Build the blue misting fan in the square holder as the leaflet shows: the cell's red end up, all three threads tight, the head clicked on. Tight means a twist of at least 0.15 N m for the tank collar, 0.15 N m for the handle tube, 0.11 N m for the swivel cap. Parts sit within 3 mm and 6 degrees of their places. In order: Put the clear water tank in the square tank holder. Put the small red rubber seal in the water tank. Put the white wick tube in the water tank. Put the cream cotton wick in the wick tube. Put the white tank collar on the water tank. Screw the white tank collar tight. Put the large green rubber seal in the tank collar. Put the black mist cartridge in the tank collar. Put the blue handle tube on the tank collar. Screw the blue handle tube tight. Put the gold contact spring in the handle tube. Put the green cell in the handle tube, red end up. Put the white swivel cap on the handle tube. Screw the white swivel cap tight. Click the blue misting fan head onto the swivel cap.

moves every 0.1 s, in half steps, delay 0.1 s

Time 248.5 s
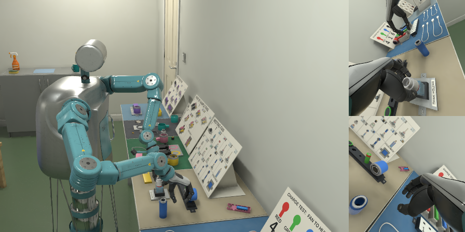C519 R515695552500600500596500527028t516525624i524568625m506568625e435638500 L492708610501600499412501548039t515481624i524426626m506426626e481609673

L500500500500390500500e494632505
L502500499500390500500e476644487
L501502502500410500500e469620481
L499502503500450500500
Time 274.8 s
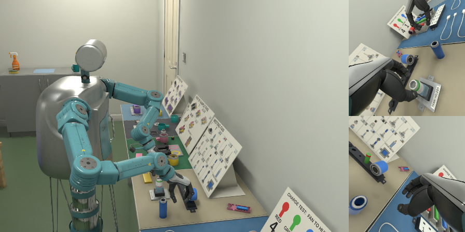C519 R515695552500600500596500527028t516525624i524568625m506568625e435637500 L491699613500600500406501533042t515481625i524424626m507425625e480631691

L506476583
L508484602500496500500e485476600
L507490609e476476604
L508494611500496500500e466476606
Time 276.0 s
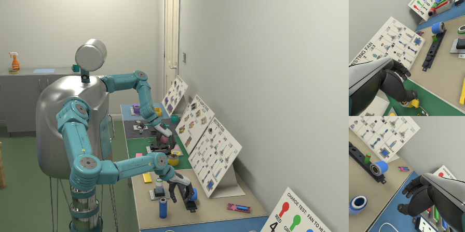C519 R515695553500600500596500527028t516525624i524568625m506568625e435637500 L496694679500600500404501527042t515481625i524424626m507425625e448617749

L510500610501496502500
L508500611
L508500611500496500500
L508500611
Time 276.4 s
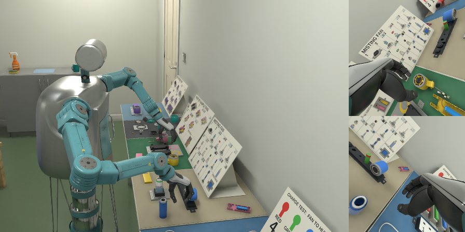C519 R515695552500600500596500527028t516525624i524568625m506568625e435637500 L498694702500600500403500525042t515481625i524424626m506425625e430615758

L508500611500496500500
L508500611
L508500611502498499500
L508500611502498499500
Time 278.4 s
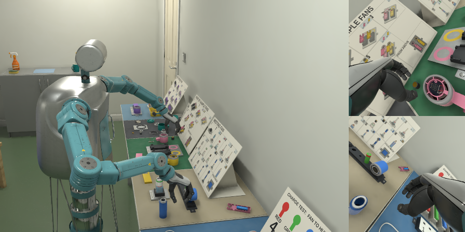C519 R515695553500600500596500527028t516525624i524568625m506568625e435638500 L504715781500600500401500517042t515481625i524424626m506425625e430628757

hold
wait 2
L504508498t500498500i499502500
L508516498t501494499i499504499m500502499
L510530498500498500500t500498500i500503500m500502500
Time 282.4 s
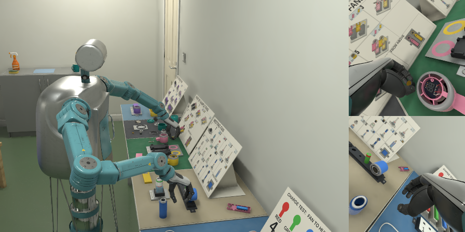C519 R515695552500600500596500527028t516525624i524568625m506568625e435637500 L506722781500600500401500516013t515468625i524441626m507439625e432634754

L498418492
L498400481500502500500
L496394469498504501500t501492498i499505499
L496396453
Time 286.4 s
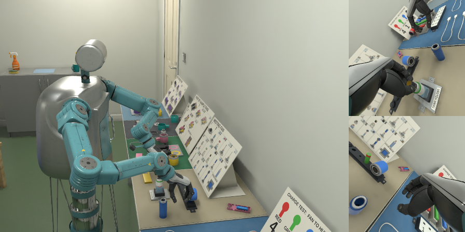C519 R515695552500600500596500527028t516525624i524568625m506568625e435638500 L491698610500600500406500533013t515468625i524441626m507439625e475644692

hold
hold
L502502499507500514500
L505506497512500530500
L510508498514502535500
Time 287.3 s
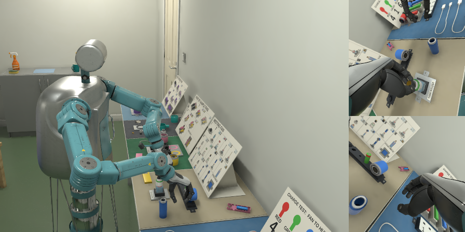C519 R515695552500600500596500527028t516525624i524568625m506568625e435638500 L492700610474596510409472532013t515468625i524441626m507439625e476642686

L506502499499500498500
L504500500498500490500
L496500502494500483500
L493502503492500477500
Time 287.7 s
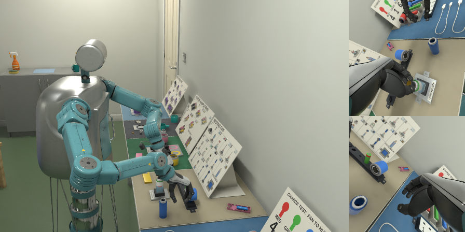C519 R515695552500600500596500527028t516525624i524568625m506568625e435638500 L493700609478597508408477533013t515468625i524441626m507439625e476643688

L492502502491500476500
L493502503493500475500e497506512
L493504503493500477500e496506511
L494504501495500485500e496506506
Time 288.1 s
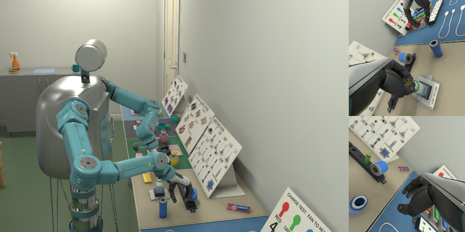C519 R515695552500600500596500527028t516525624i524568625m506568625e435638500 L492700610496600502406495534013t515468625i524441626m507439625e475645691

L494504501
hold
hold
hold
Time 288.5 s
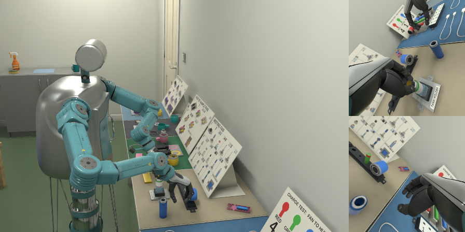C519 R515695552500600500596500527028t516525624i524568625m506568625e435637500 L491701610500600501406500534013t515468625i524441626m507439625e475645691

hold
hold
hold
Rt500497500i500502500m500503500 Lt502493498
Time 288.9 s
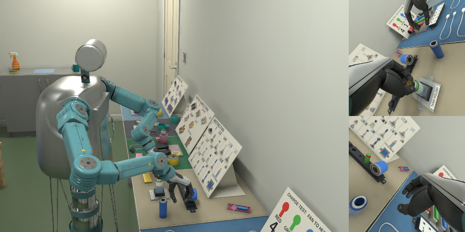C519 R515695552500600500596500527028t516525624i524568625m506568625e435637500 L491701610500600501406500534013t515468625i524441626m507439625e475645691

Rt500492500i500508500m500508500 Lt501497499i500502499m500501499
Rt500489500i500511500m500511500 Lt500501500i500499500m500499500
hold
Lt500502500i500498500m500498500
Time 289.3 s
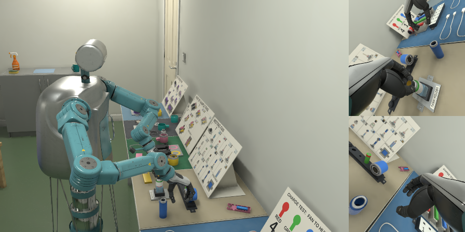C519 R515695552500600500596500527047t515516624i524578625m506578625e435637500 L491701610500600501406500534015t516469625i525440626m507438625e475645691

Ri500501500 Lt500502500i500497500m500497500
Lt500505500i500495500m500495500
Lt500506500i499491500m500493500
Lm500495500
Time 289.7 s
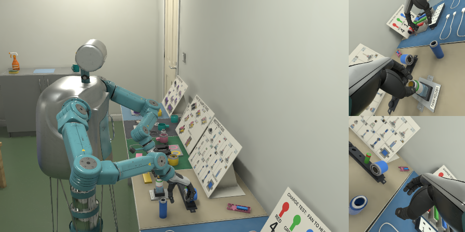C519 R515695552500600500596500527050t515514624i524579625m506579625e435637500 L491701610500600501406500534024t515473625i524435626m507433625e475645691

Li499496499
hold
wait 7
L500498500
R498490501 L501488502
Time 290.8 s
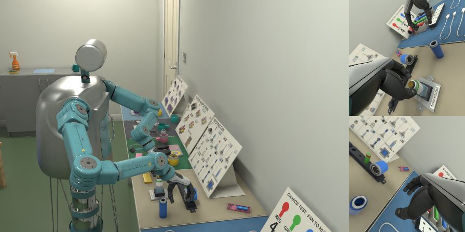C519 R515695552500600500596500527050t515514624i524579625m506579625e435637500 L491701610500600501406500534030t515476625i523431625m507431625e475645691

R497480504500498500500 L501476506500498500500
R484474514500496500500 L502466528
R468476526500496500500 L507462557500498500500
R448490544500494500500 L511470585500496500500e497472583
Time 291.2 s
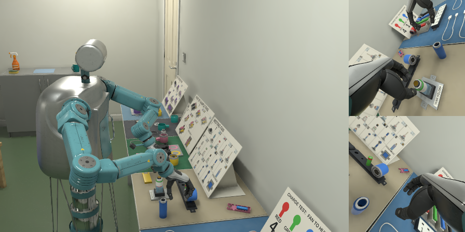C519 R513691554500600500596500529050t515514624i524579625m506579625e435636500 L492696614500600501406500533030t515476625i523431625m507431625e475644693

R432506558500492500500 L512482605e486474602
R432520558500492500500 L512490611500496500500e472476610
R442528547500494500500 L511494614500496500500e460478609
R463532530501496502500 L511494614501496502500e452474606
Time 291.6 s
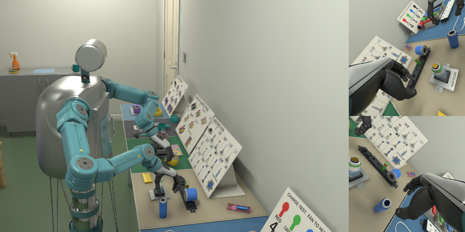C519 R499694566501600500594499534050t515514624i524579625m506579625e432638499 L494692638501600500405500530030t515476625i523431625m507431625e470637719

R483530515501496502500 L511494614501496502500e444472601
R495518504 L513494613500496500500e436470594
R498508501 L512496611500496500500e429468588
R500502500 L512504605500496500500e429472575
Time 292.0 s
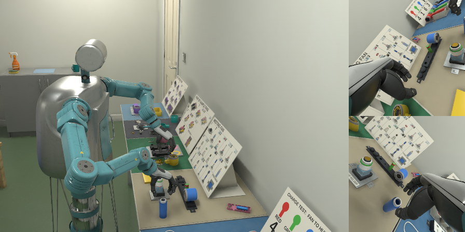C519 R496698568500600500593500536050t515514624i524579625m506579625e432640500 L497691659500600500404500527030t515476625i523431625m507431625e461633736

L512514596501496502500
L507522567
L504524536500498500500
L501518513
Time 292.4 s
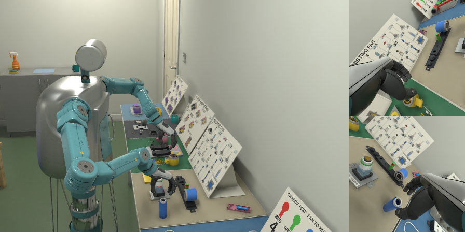C519 R496698568500600500593500536050t515514624i524579625m506579625e432640500 L499694677500600500403500525030t515476625i523431625m507431625e446629749

L502508504
hold
hold
R503512501
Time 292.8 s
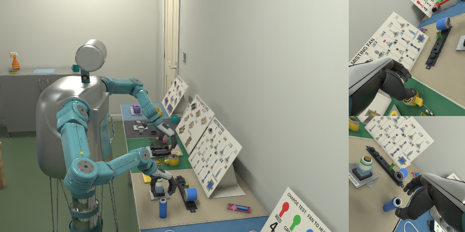C519 R496698568500600500593500536050t515514624i524579625m506579625e432640500 L499695677500600500403500525030t515476625i523431625m507431625e446629749

R505528502498502501500
R504550505 L500500500
R504564503
R501558502
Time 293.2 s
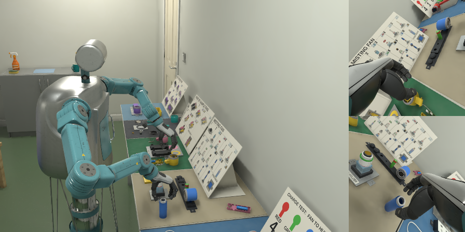C519 R497707569500600500594501535050t515514624i524579625m506579625e432645502 L499695677500600500403500525030t515476625i523431625m507431625e446629749

R500538500
R499518498
hold
R500502500
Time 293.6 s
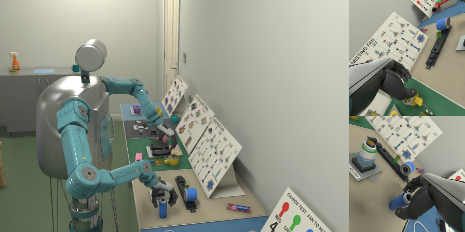C519 R497712569500600500594500535050t515514624i524579625m506579625e432647503 L499695677500600500403500525030t515476625i523431625m507431625e446629749

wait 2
Rt500506500i500494500m500495500
Rt500512500i500489500m500489500
Rt500512500i500488500m500488500
Rt500507500i500496500m500493500
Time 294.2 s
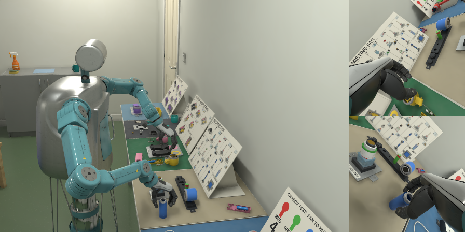C519 R497713569500600500594500535036t515521624i524572625m506573625e432647503 L499695677500600500403500525030t515476625i523431625m507431625e446629749

Rt500509498i499495499m500496499
Rt502524492i498488496m500490495
Rt504538483i497480493m499483492
Rt504538483i497479493m499482492
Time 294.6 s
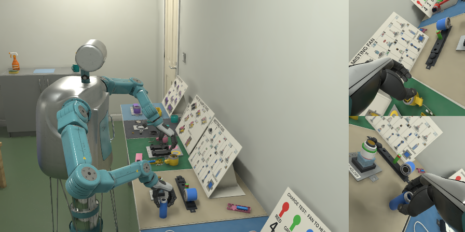C519 R497713569500600500594500535026t516527623i524568625m506568624e432647503 L499695677500600500403500525030t515476625i523431625m507431625e446629749

Rt504538482i497477492m499481492
Rm500480492
hold
Rt504536484i497478493m500481492
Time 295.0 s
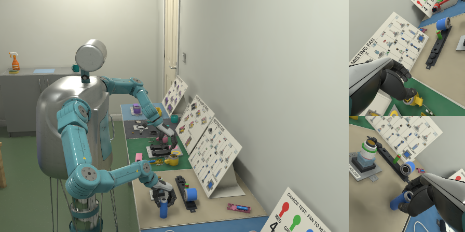C519 R497713569500600500594500535024t516528623i524568625m506568624e432647503 L499695677500600500403500525030t515476625i523431625m507431625e446629749

Rt503533486i497480494m499483493
Rt503529489i498482495m499485494
Rt502526490i498484495m500487495
Rt502523492i498485496m500488496
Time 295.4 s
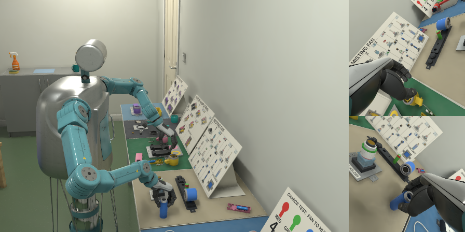C519 R497713569500600500594500535025t516528624i524568625m505567625e432647503 L499695677500600500403500525030t515476625i523431625m507431625e446629749

Rt501521493i498487496m500489496
R500498500t501519494i498488496m500490496
R500488500500498500500i498488497m500491497
R499472503500494500500t502521493m500490496
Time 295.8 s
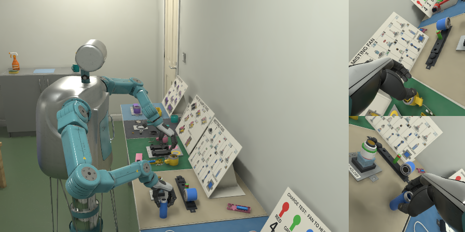C519 R497712569500600500594500535025t515527624i524567625m506567625e432647503 L499695677500600500403500525030t515476625i523431625m507431625e446629749

R498448510500486500500t502526491i498486496m500488496
R498428523500480500500t503530488i498483494m500486494
R494422549500476500500t503531488i497482494m500485494
R490430573500472500500t503533487i497481494m500483493
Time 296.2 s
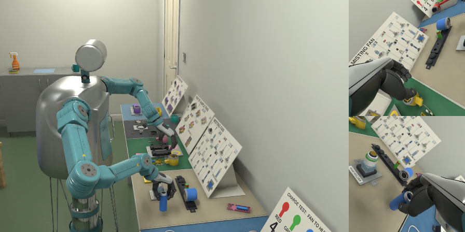C519 R497700572500600500589500545025t515527624i525567625m506567625e435643502 L499695677500600500403500525030t515476625i523431625m507431625e446629749

R485442591500470500500e555508532
R484452598500470500500m499484494
R485456600500472500500t503531489i497483495m499485495
R485458600501472502500t503528490i497485495m499487495
